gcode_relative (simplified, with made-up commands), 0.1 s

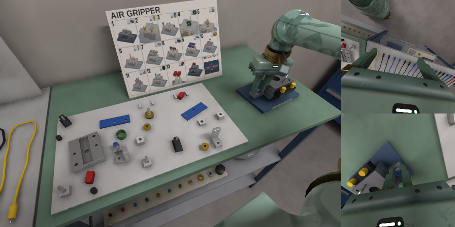R 417 -538 922, 1 0 -100, 44 90 1, 18. L 268 411 1123, 0 0 -100, 0 100 0, 110. Base. Head -29 49. Camera 156 -37 1316, 58 -32 -75, -48 -88 0

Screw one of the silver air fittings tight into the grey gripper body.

T1 G91 G1 X0.0 Y0.0 Z0.0 A0.1 B0.0 C-11.3 S0.3
